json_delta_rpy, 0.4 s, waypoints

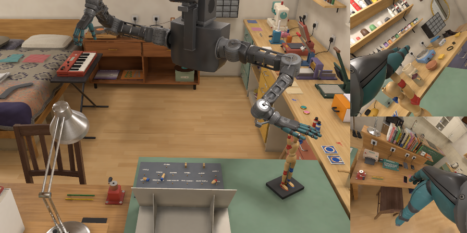R 478 -434 610, 0 0 -100, 100 0 0, 96, tips 15 -12 123, 21 106 124, 4 106 125, -13 107 122. L 411 728 316, -7 47 -88, 0 -88 -47, 29, tips 56 -104 74, 27 -143 96, 4 -153 102, -17 -145 98. Base. Camera 1711 886 1186, -73 -45 -52, -52 85 0

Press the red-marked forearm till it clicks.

{"right": {"position": {"x": 0.2, "y": 0.0, "z": 0.4}, "thumb": {"thumb_x": 0.0, "thumb_y": 0.1, "thumb_z": 0.0}, "index": {"index_x": 0.0, "index_y": -0.1, "index_z": 0.0}, "ring": {"ring_x": 0.0, "ring_y": -0.1, "ring_z": 0.0}}, "left": {"position": {"x": 2.8, "y": -2.1, "z": -10.1}, "rotation": {"roll": -0.5, "pitch": 0.4, "yaw": 0.4}, "thumb": {"thumb_x": 0.2, "thumb_y": 0.3, "thumb_z": -0.5}, "index": {"index_x": 0.1, "index_y": 0.0, "index_z": 0.0}, "middle": {"middle_x": -0.1, "middle_y": -0.1, "middle_z": -0.2}, "ring": {"ring_x": 0.0, "ring_y": 0.9, "ring_z": 0.5}}, "base": {"forward": 0.1, "left": 0.0, "turn_left": 0.0}}
